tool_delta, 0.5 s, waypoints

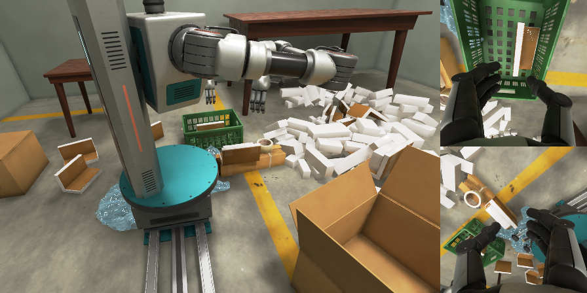R 168 413 965, 0 100 -1, -39 0 -92, 46, tips 0 -33 145, 23 31 147, 0 31 147, -23 31 147. L -90 576 1482, -1 100 -1, -20 1 98, 45, tips 0 32 144, 23 -31 146, 0 -31 146, -23 -31 147. Base. Camera 888, -2 54 84, 100 3 0

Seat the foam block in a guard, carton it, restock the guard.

R406453669501500432499t500500500i500500500m500500500r500500500 L500500500500500500499t500500500i500500500m500500500r500500499 B500500500
